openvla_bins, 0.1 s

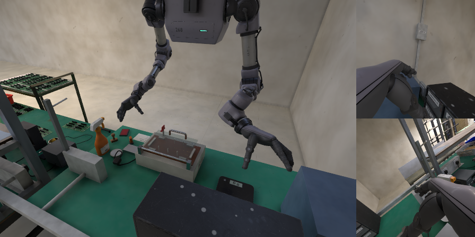R -259 -20 966, 36 81 -47, -92 23 -30, 96, tips 15 -12 123, 26 105 124, 5 106 125, -16 106 122, -40 102 103. L 263 142 527, -9 93 -36, -86 11 49, 96, tips 15 12 123, 26 -105 124, 5 -106 125, -16 -106 122, -40 -102 103. Base. Camera 743, 1 -86 -51

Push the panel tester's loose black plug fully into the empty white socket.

122 129 126 122 134 149 255 128 128 128 128 128 128 128 128 128 128 128 128 128 128 128 128 128 128 128 128 128 255 128 128 128 128 128 128 128 128 128 128 128 128 128 128 128 128 128 128
